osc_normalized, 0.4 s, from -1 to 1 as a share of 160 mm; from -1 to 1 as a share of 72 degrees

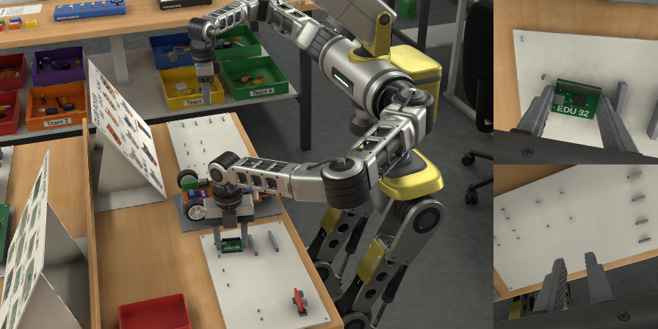R 378 -342 151, 0 0 -100, -19 -98 0, 23. L 471 166 15, 0 0 -100, -97 24 0, 49. Base. Camera 769 1293 948, -25 -81 -53, -95 32 -5

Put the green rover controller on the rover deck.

[0.000, 0.000, 0.000, 0.000, 0.000, 0.000, 0.58, -0.001, -0.006, 0.107, 0.000, 0.000, 0.009, 0.29, 0.000, 0.000, 0.000]
